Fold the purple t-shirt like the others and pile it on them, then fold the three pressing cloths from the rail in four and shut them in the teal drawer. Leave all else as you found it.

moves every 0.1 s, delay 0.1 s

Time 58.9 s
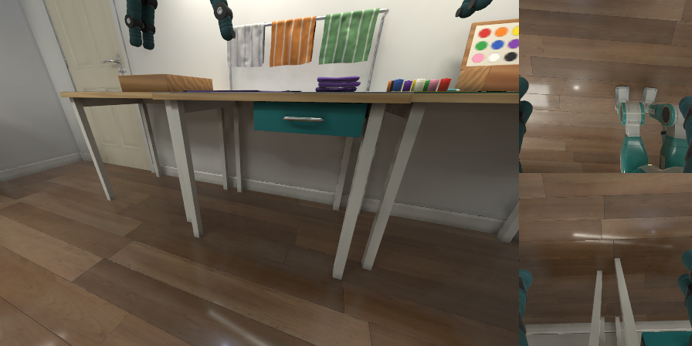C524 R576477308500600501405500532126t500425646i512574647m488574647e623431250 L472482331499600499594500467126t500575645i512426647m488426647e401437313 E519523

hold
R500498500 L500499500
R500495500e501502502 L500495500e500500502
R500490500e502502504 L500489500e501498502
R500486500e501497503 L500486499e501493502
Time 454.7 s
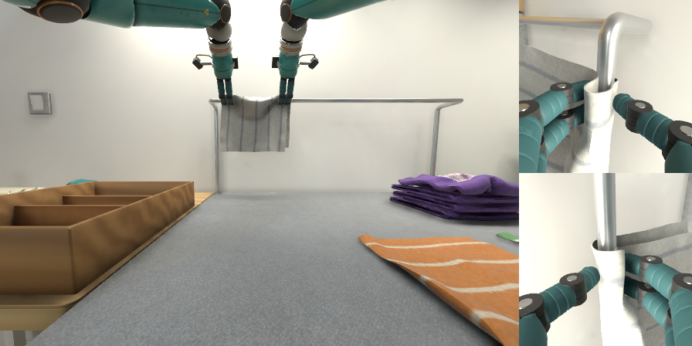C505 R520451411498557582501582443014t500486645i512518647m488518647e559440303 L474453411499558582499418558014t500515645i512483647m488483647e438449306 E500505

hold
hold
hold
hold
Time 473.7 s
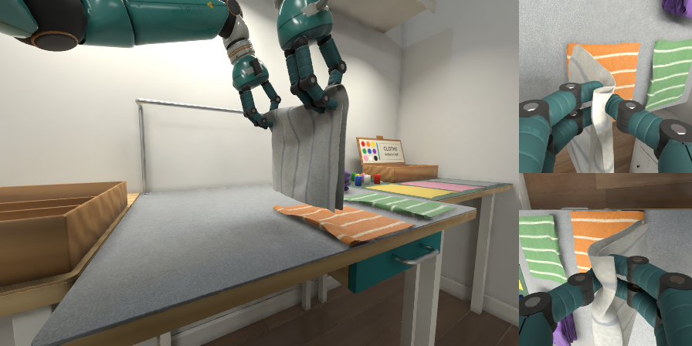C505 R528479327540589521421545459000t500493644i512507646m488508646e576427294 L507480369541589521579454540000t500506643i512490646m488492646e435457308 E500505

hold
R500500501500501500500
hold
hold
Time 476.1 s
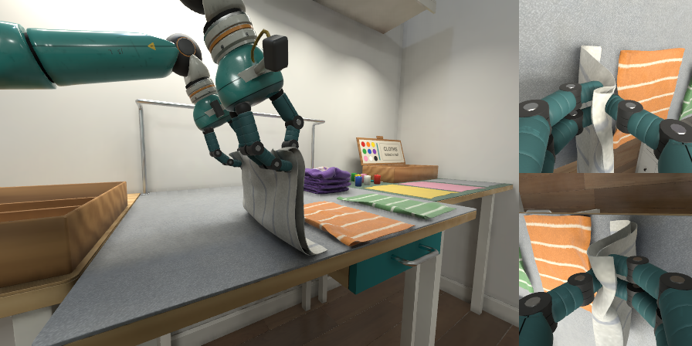C505 R507504316543587522422548460000t500493644i512507646m488508646e555437301 L486506358543587522578451540000t500506643i512490646m488492646e404474300 E500505

R481519491e476508501 L481519491500501498500
R482519491501500499500e476508500 L481519491500500498500
R482519491501500499500e475510500 L482519491501500499500
R483519491501500499500e477511500 L483518492501500499500
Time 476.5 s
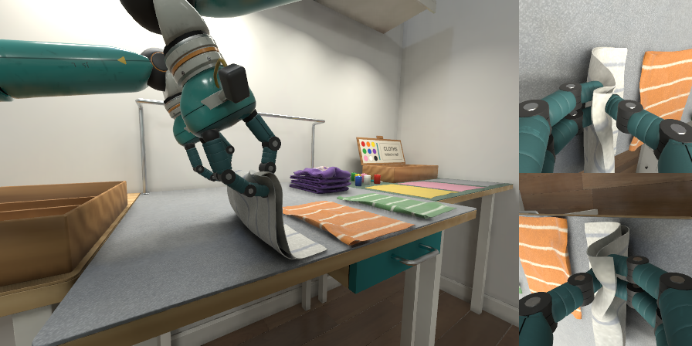C505 R499513312545586523423551461000t500493644i512507646m488508646e544440302 L478514354545586523577449539000t500506643i512490646m488492646e395479294 E500505

R484518491501500499500e478511499 L484519492501500498500
R484517492501500499500e479510498 L484518492
R485517493500500499500 L485517493500500499500
R486516493500500499500 L486515493501500498500
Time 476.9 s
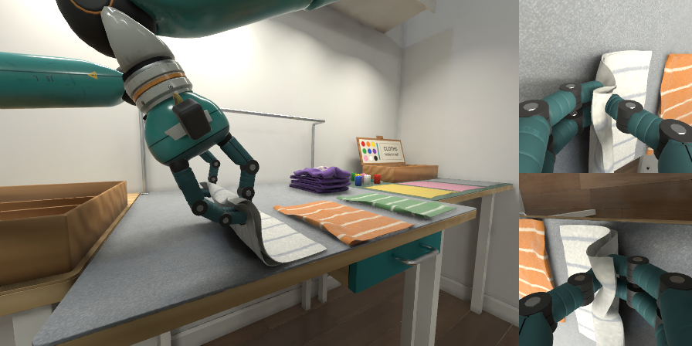C505 R492520309547585524424553462000t500493644i512507646m488508646e535445301 L471521351547585524576447538000t500506643i512490646m488492646e388482288 E500505

R487515493501500499500 L487515493
R488513494501500499500 L487513494501500499500
R488512494501500498500 L488512495501500498500
R488511494501500498500 L489512494
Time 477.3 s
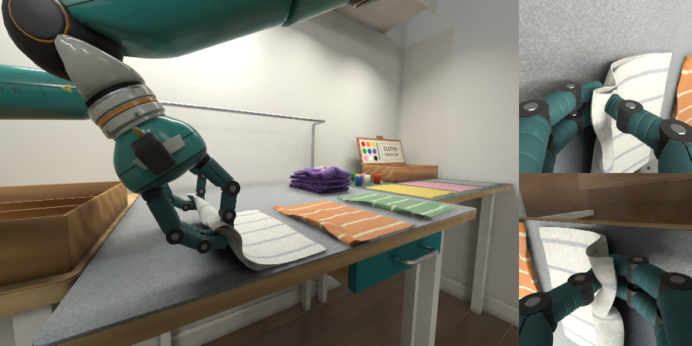C505 R486526306549584525425555462000t500493644i512507646m488508646e527450299 L465527348549583525574445538000t500506643i512490646m488492646e382484283 E500505

R489511494501499498500 L489511494501500498500
R491510495 L490510495
R494506497501500499500 L493506497500500499500
hold
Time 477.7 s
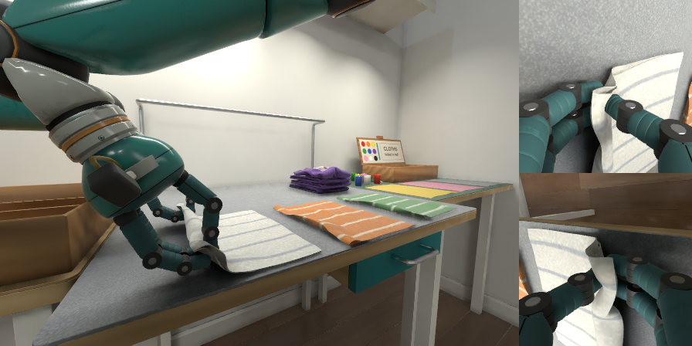C505 R482530304551582526427557463000t500493644i512507646m488508646e521453298 L461531346551582526573443537000t500506643i512490646m488492646e379485278 E500505

hold
hold
R500499500t500510495i500492496m500492496 Lt500492496i500509496m500508497
R499499500t500498499i500503499m500502499 L499499500t500503499i500499498m500498499
R499498500t500485501i500514501m500514501 Lt500516502i500488500m500486501
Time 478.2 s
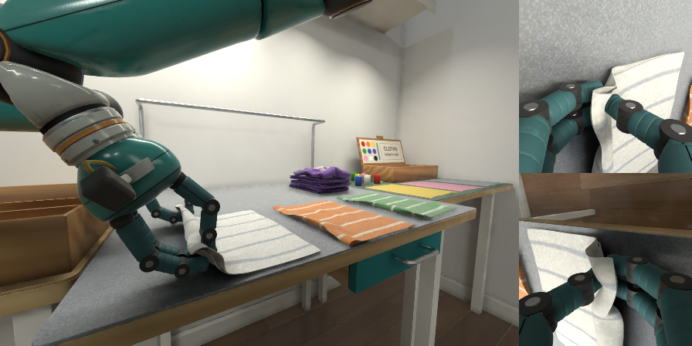C505 R482530304551582526427557463000t500493644i512508646m488508646e521453298 L461531346551582526573443537000t500506643i512490646m488492646e378485278 E500505

R499498499t500480502i500518501m500518501 L499498499t500521502i500484501m500482501
R499498499t500481502i500516501m500517501 L499498499i500484501
R498498499t500490500m500509500 L499498499i500491501
R498498500t500497500 L498498499
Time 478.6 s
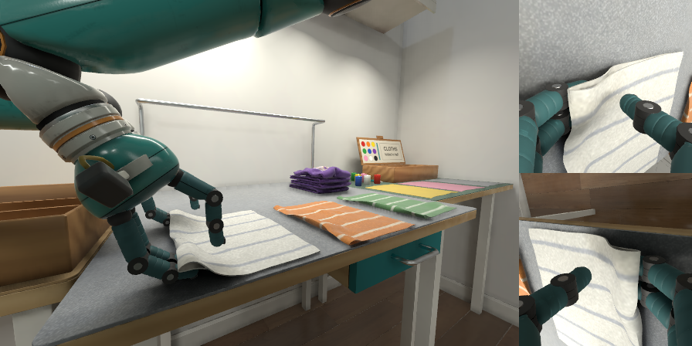C505 R482529304551582526427557463033t500474646i512524646m488524647e521453297 L461530346551582526573443537032t500526645i512476646m488476647e378484278 E500505

R498498499i500501500 L498497499
R499498499
R499498499 L499498500
R499499500
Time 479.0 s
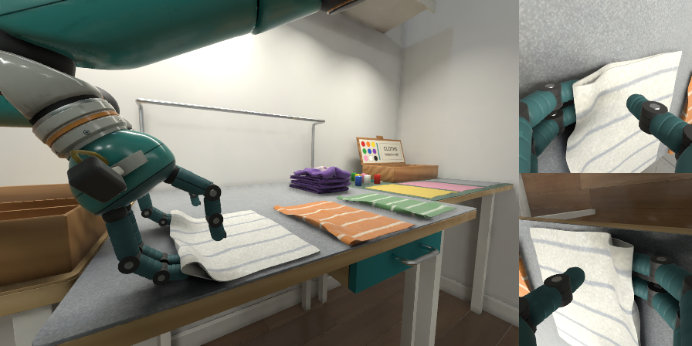C505 R481528303551582526427557463036t500473645i512526646m488526646e520452297 L460529345551582526573443537036t500527645i512474647m488474647e378484277 E500505

R499499500 L499499499
hold
hold
hold
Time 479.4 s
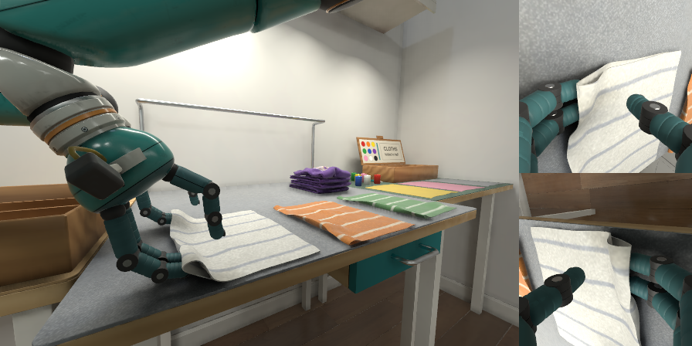C505 R481528303551582526427557463036t500473645i512526646m488526646e520452297 L460529345551582526573443537036t500527645i512474647m488474647e377483277 E500505

L500500500
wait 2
R491494495498500503500 L492494496499500503500
R484486492497500506500 L484486492498500505500
R486476493497500507500e503484497 L486475492497500507500
R493468496496500507500 L493468495496500507500
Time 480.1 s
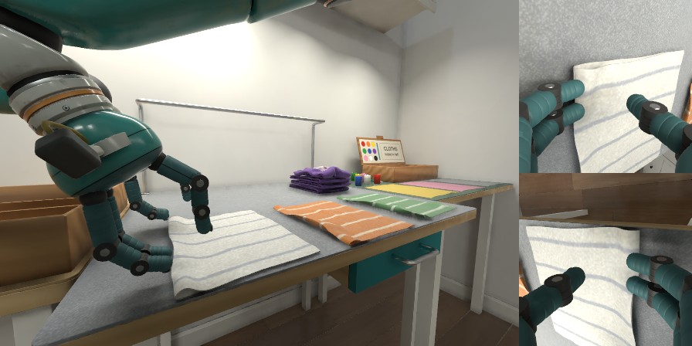C505 R476522301545586523423551461036t500473645i512526646m488526646e521449296 L455523343546586524576448539036t500527645i512474647m488474647e376479276 E500505

R499462500496498507500 L497462499496498507500
R504461504497495506500 L499461501496495506500e510478512
R513461511497491504500 L503460504497491505500e513480515
R522462518497489503500 L505462507497489504500e514484516
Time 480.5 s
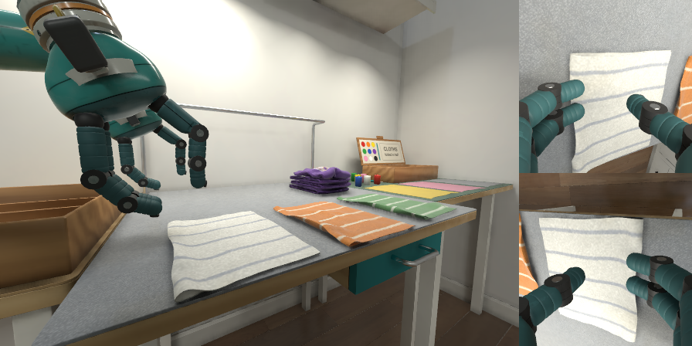C505 R478506303536591522423542453036t500473645i512526646m488526646e530440297 L454507343536591522577458547036t500527645i512474647m488474647e380471281 E500505

R525464521497488503500e540482504 L506465508497488503500e517485516
R522464520498489503500 L506464508498488503500
R518467517499490502500 L506467506498490502500
R516473515498491501500 L505473505498491502500
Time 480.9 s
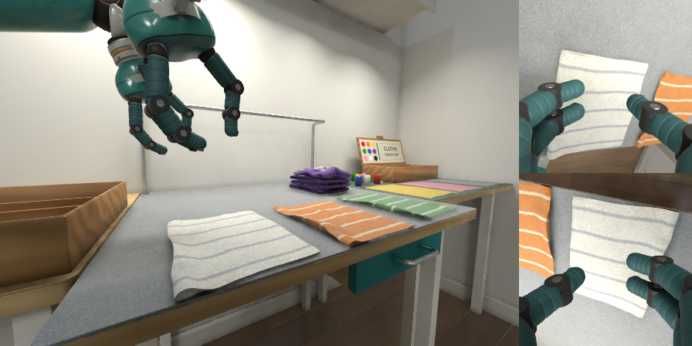C505 R487490311528593524430537439036t500473645i512526646m488526646e546433298 L456492346528593524570463561036t500527645i512474647m488474647e387464287 E500505

R514474514498492501500 L504474505498492502500
R512478512499493501500 L504478504499493502500
R507487507499496501500 L502487502500495501500
L501496500
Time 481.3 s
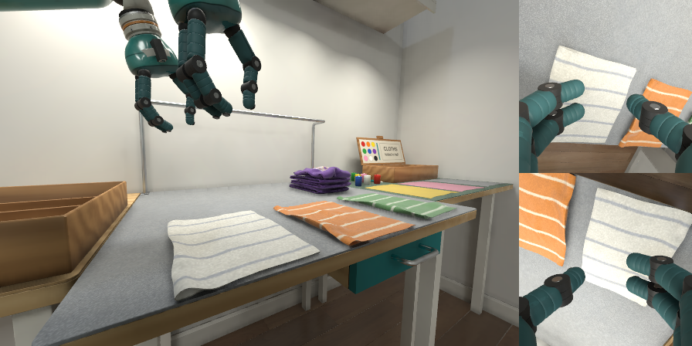C505 R492481316523594525436534431036t500473645i512526646m488526646e553431298 L458483348523594525564466569036t500527645i512474647m488474647e392459291 E500505

R500500501500500500500 L499500500500500500500
L500500500
hold
B500498501
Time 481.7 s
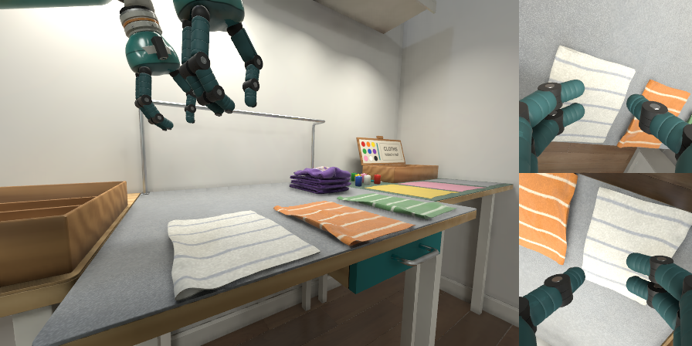C505 R492481316523594525436534431036t500473645i512526646m488526646e553431298 L458483348523594525564466569036t500527645i512474647m488474647e392459291 E500505

B498496502
B496493504
B495490505
B494488507
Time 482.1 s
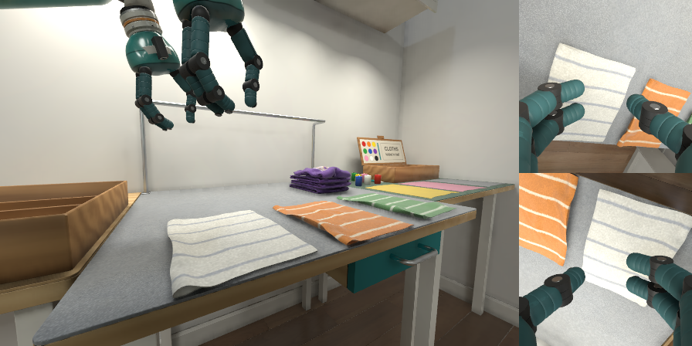C505 R492481316523594525436534431036t500473645i512526646m488526646e553431298 L458483348523594525564465569036t500527645i512474647m488474647e392459291 E500505

B493485508
B491482509
B490480510
B489478512
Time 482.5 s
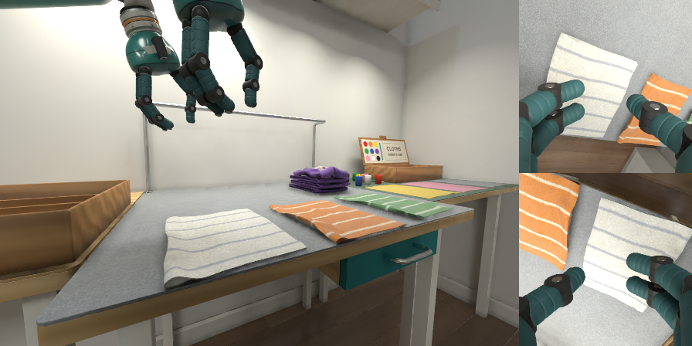C505 R492481316523594525436534431036t500473645i512526646m488526646e553431298 L458483348523594525564465569036t500527645i512474647m488474647e392459291 E500505

B488475513
B486473515
B485471516
B485469516
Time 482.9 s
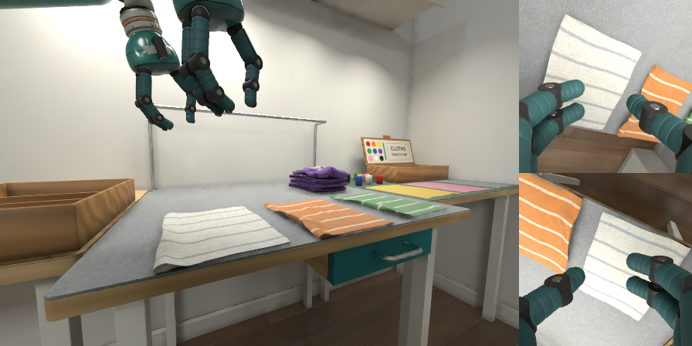C505 R492481316523594525436534431036t500473645i512526646m488526646e553431298 L458483348523594525564465569036t500527645i512474647m488474647e392459291 E500505

B484467517
B484466518
B483465519
B482463519
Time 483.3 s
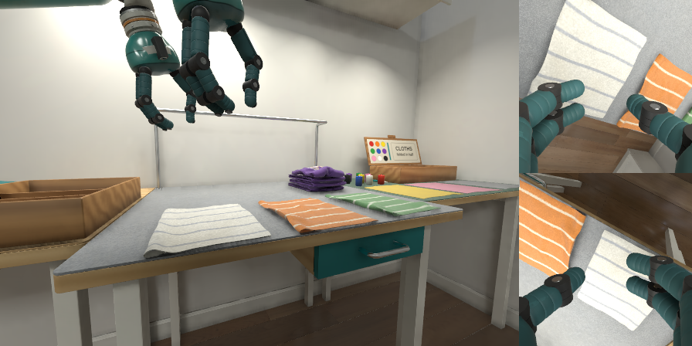C505 R492481316523594525436534431036t500473645i512526646m488526646e553431298 L458483348523594525564465569036t500527645i512474647m488474647e392459291 E500505

B481462520
B481461521
B481461521
B481460521
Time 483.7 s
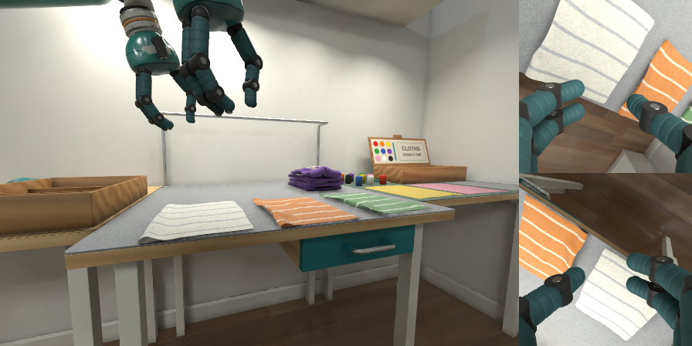C505 R492481316523594525436534431036t500473645i512526646m488526646e553431298 L458483348523594525564465569036t500527645i512474647m488474647e392459291 E500505

B481460521
B480460521
B480460521
B481461521
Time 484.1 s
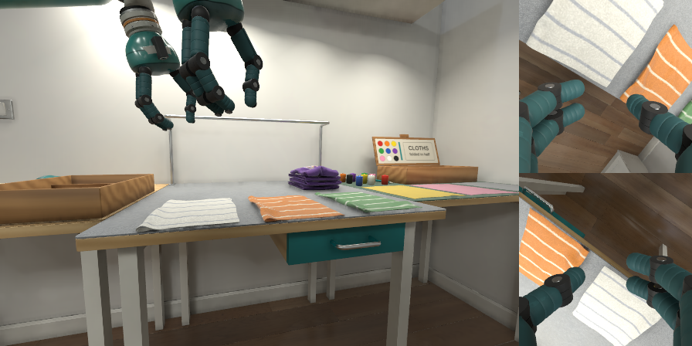C505 R492481316523594525436534431036t500473645i512526646m488526646e553431298 L458483348523594525564465569036t500527645i512474647m488474647e392459291 E500505

B481461521
B481462520
B482462520
B483464519
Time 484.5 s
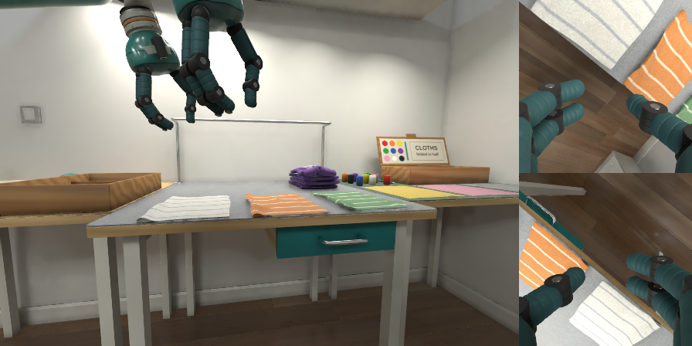C505 R492481316523594525436534431036t500473645i512526646m488526646e553431298 L458483348523594525564465569036t500527645i512474647m488474647e392459291 E500505

B483465519
B483466518
B484468517
B485470515
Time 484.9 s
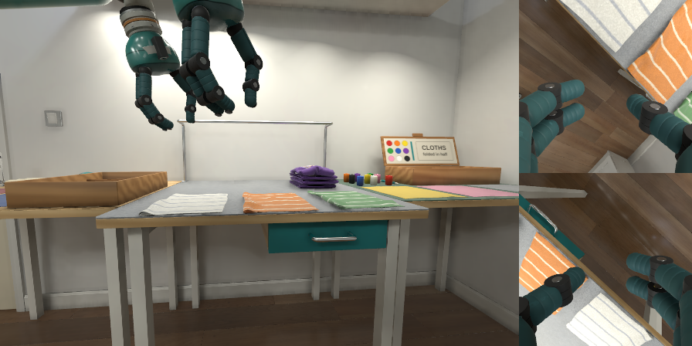C505 R492481316523594525436534431036t500473645i512526646m488526646e553431298 L458483348523594525564465568036t500527645i512474647m488474647e392459291 E500505

B486472515
B488474514
B489477513
B489479511
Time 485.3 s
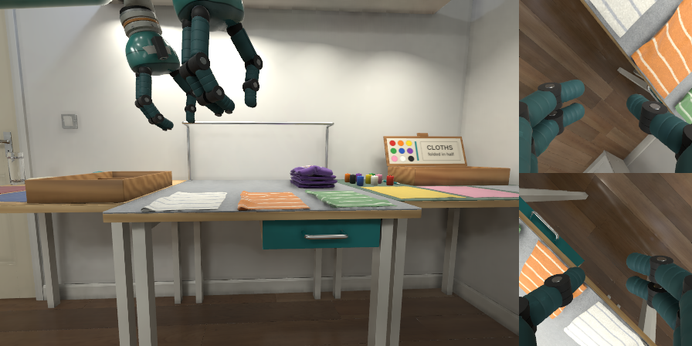C505 R492481316523594525436534431036t500473645i512526646m488526646e553431298 L458483348523594525564465569036t500527645i512474647m488474647e392459291 E500505

B490481510
B492483509
B493486507
B495489506
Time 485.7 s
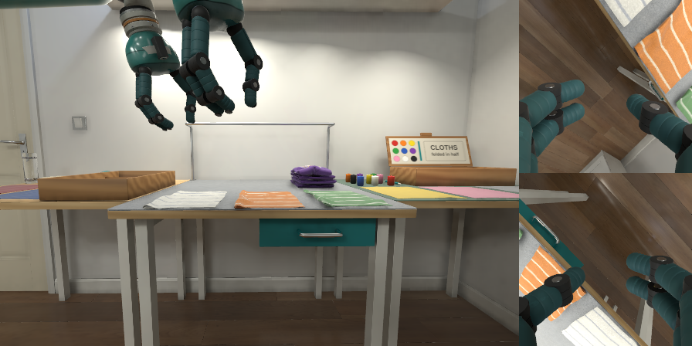C505 R492481316523594525436534431036t500473645i512526646m488526646e553431298 L458483348523594525564466569036t500527645i512474647m488474647e392459291 E500505

B496492504
B497495503
hold
hold
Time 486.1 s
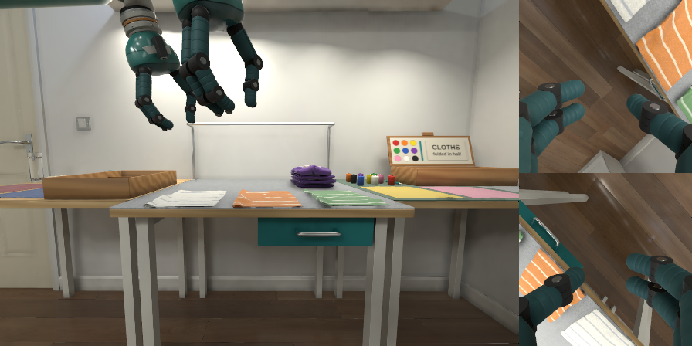C505 R492481316523594525436534431036t500473645i512526646m488526646e553431298 L458483348523594525564466569036t500527645i512474647m488474647e392459291 E500505

hold
hold
hold
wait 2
R511508503503497500500t500498500i500502500m500502500 L504500497499497500500t500506500i500494500m500494500
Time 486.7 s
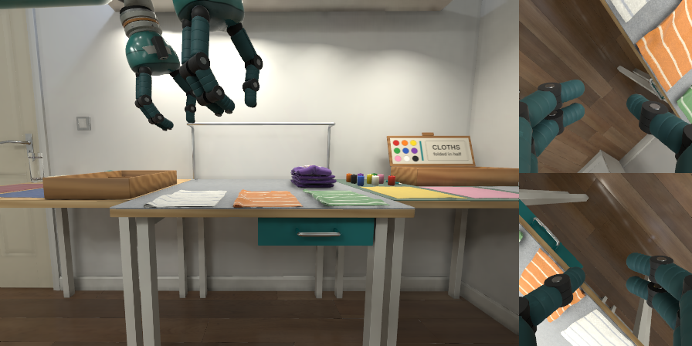C505 R492481316523594525436534431036t500473645i512526646m488526646e553431298 L458483348523594525564466569036t500527645i512474647m488474647e392459291 E500505

R523516506506493500500 L508500495498494501500
R529521508507492501500t500498500 L510500494497493502500
R530522509508492501500 L510500494497493501500
R530524511509491500500 L510500494497492501500
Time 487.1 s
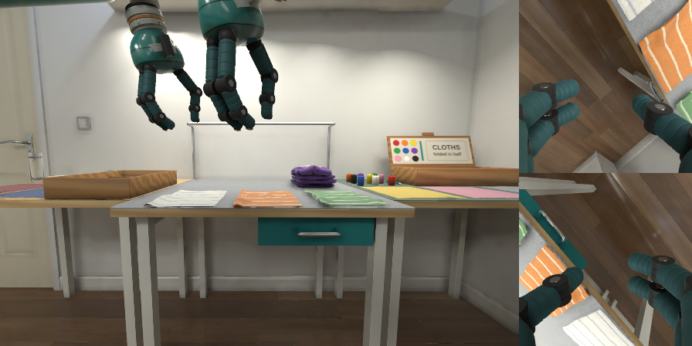C505 R501488319520592535442540429039t500471645i512528646m488528646e567434300 L461483346520595524559469575047t500533645i512468647m488468647e394458292 E500505

R531525513509490500500 L511500494496491501500
R533528515510489501500e542513496 L512500494496490502500
R534532517511488501500 L513500495496490502500
R534534518512487501500 L512499496496489502500
